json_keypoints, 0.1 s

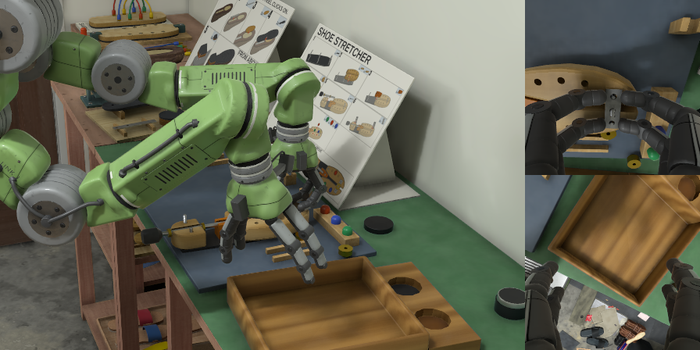R 403 -350 143, 23 -1 -97, 50 -86 12, 126, tips 18 -74 147, 18 74 147, -18 74 147, -18 -74 147. L 585 -52 45, 0 -1 -100, 100 -2 0, 14, tips 18 16 129, 18 -14 129, -18 -15 130, -18 15 130. Base. Camera -99 -1367 816, 39 82 -43, 91 -42 2
{"right": {"points": [375.3, -349.1, 260.4, 366.0, -287.6, 134.4, 439.1, -412.8, 152.6], "thumb": [18.4, -73.8, 146.7], "index": [18.4, 73.6, 146.7], "middle": [-18.4, 73.6, 146.7], "ring": [-18.4, -73.7, 146.7]}, "left": {"points": [585.0, -50.2, 164.5, 601.8, -51.9, 44.5, 568.1, -51.2, 44.5], "thumb": [18.4, 15.7, 129.3], "index": [18.4, -14.0, 129.3], "middle": [-18.4, -15.0, 129.6], "ring": [-18.4, 14.5, 129.7]}, "base": [0.0, 0.0, 0.000]}

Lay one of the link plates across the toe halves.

{"right": {"points": [375.6, -349.1, 260.2, 366.2, -287.8, 134.2, 439.4, -412.9, 152.5]}, "left": {"points": [585.3, -50.2, 162.7, 603.8, -51.8, 42.7, 566.3, -51.1, 42.8], "thumb": [18.4, 18.3, 129.3], "index": [18.4, -16.6, 129.4], "middle": [-18.4, -17.6, 129.7], "ring": [-18.4, 17.1, 129.7]}, "base": [0.0, -0.1, 0.000]}
